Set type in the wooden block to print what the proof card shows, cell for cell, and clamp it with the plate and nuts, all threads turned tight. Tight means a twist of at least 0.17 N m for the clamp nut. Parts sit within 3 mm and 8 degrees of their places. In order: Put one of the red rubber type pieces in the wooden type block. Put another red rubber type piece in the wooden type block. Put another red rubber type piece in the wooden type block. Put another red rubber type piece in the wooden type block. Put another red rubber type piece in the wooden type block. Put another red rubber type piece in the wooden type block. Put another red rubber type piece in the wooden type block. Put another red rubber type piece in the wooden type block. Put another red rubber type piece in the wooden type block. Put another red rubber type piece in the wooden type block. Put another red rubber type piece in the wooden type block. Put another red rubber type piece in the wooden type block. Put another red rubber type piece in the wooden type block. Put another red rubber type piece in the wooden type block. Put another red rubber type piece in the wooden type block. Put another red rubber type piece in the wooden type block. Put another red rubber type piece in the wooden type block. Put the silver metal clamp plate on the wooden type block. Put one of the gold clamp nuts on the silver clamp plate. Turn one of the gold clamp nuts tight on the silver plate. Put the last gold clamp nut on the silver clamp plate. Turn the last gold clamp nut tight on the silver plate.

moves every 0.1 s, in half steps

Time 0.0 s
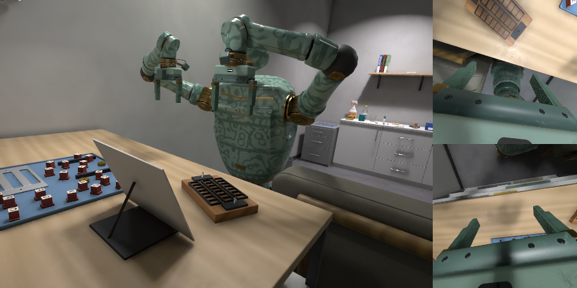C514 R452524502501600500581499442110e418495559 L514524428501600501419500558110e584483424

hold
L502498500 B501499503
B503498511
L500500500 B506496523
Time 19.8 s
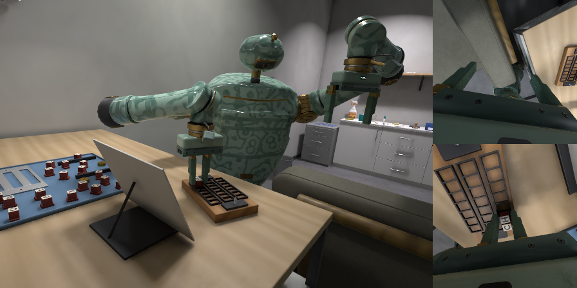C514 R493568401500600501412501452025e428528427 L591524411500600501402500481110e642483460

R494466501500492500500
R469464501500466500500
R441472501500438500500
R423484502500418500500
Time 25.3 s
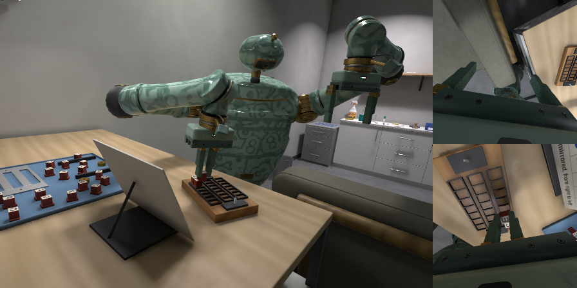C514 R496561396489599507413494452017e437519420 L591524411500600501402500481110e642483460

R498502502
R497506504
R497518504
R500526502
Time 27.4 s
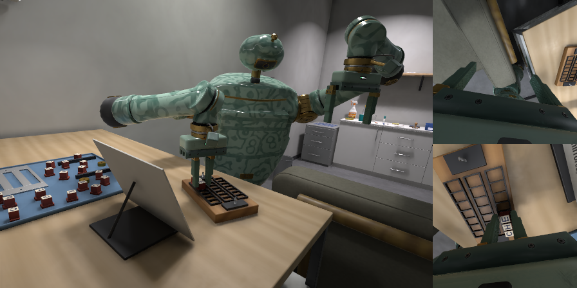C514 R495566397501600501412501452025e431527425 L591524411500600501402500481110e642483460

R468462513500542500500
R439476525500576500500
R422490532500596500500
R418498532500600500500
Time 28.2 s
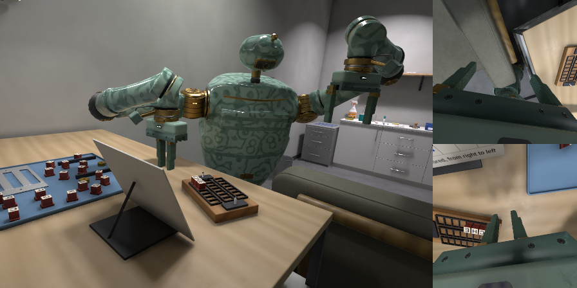C514 R468561408501600500424501566025e411526447 L591524411500600501402500481110e642483460

R420500532500600502500
R420500532502600502500
R420498532502600500500
R420498534502602500500
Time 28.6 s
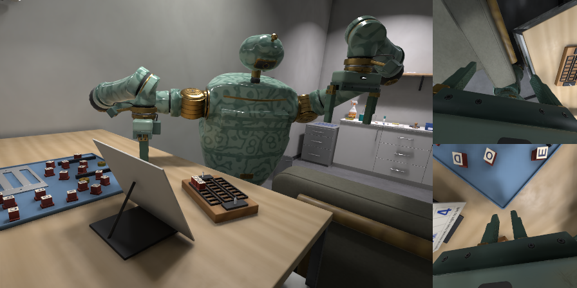C514 R451561415500600500488500599025e403521466 L591524411500600501402500481110e642483460

R420500534502602500500
R420500534500600502500e491472584
R418500534500600502500e496482578
R418498534500600500500e498492575
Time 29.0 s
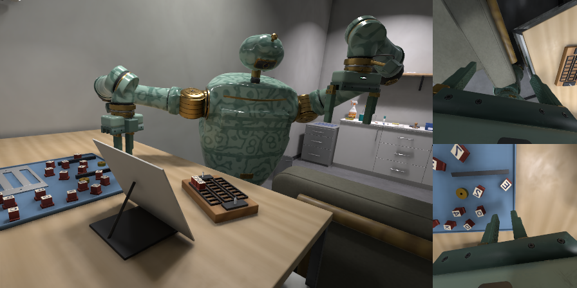C514 R434561422500600500558500581025e400515484 L591524411500600501402500481110e642483460

R420498534502602500500
R422498532502602500500
R422500532502600502500
R420502534500600502500
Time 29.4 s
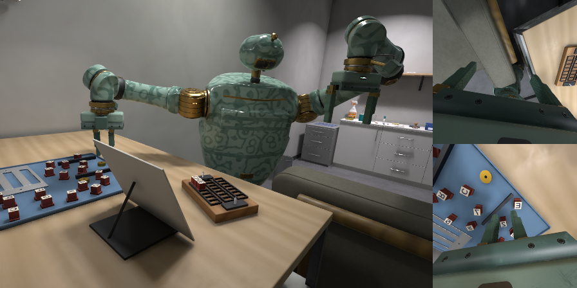C514 R417561429501600501598499520025e401513498 L591524411500600501402500481110e642483460

R415510535500596502500e507512546
R415518535500586500500
R431524529500562500500
R450524522500538502500
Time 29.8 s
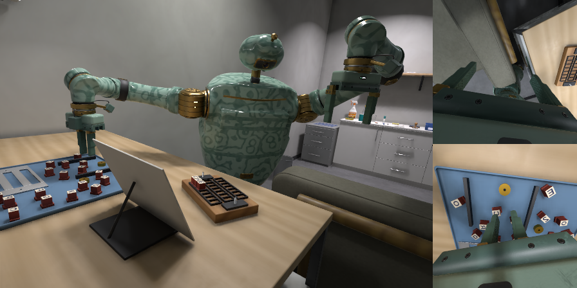C514 R401565436502600500592499460025e403516507 L591524411500600501402500481110e642483460

R476514510500516502500
hold
hold
R500498500
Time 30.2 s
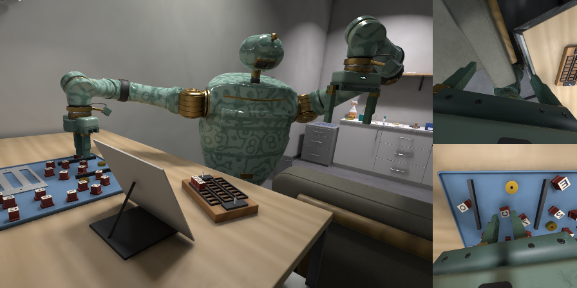C514 R398567437501600500588499453025e403516508 L591524411500600501402500481110e642483460

R500500502
R500508502
R502516502
R500522500
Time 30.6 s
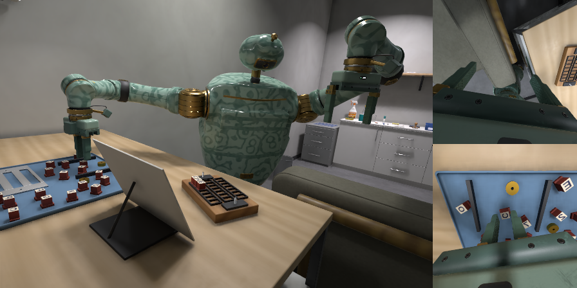C514 R398569437501600500589499454025e403516508 L591524411500600501402500481110e642483460

R500526500e498514498
R500520500e498514498
R500510500e500510500
hold
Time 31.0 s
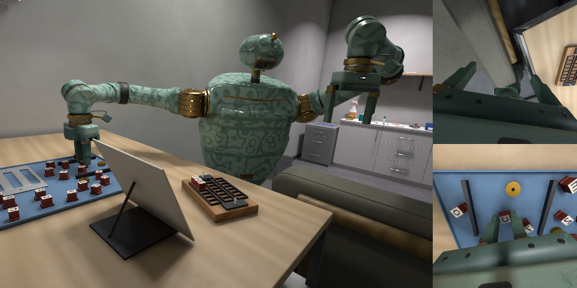C514 R398573437501600500589499454025e403519508 L591524411500600501402500481110e642483460

hold
hold
R500498502500498500488
hold
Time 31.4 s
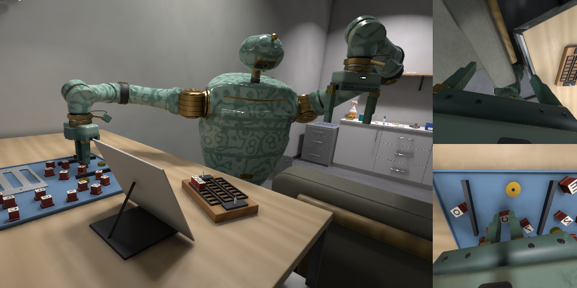C514 R398573437501600500589499454017e403519508 L591524411500600501402500481110e642483460

hold
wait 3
R502478500
R506454499500496500500
R528440490500470500500
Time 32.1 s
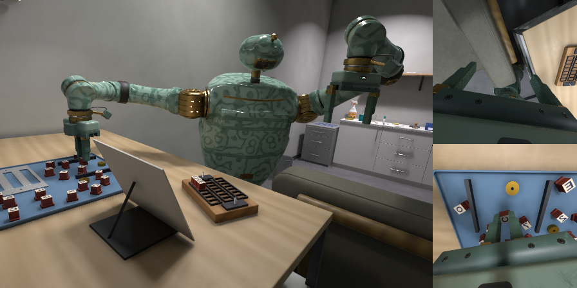C514 R398568437501600500589499455017e403517508 L591524411500600501402500481110e642483460

R552438478500438500500
R574450467500414500500e492482460
R585466465500404498500e491492452
R587484463499398496500e492496448
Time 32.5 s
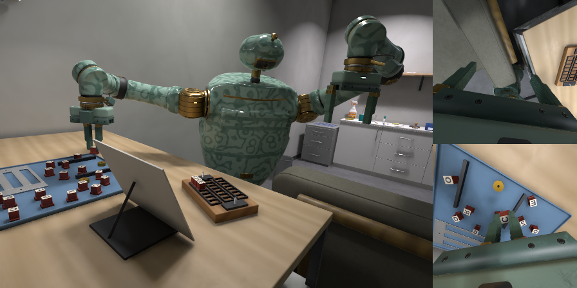C514 R412558431500600500600500510017e402513501 L591524411500600501402500481110e642483460

R585496463499398496500e493500444
R585498463499398496500e494504438
R587500465499398496500e497508429
R585500465499398494500e500514425
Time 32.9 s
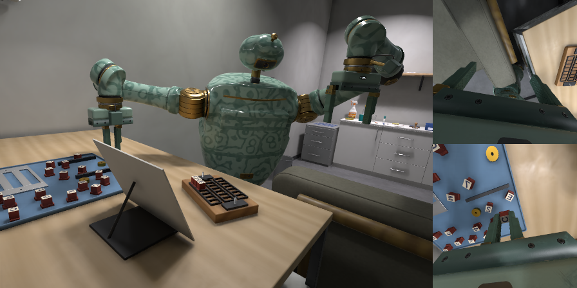C514 R430557423502600501566498575017e401514487 L591524411500600501402500481110e642483460

R585500465499398494500e503522419
R585500465501398494500
R584500467501398496500
R584500467501396496500
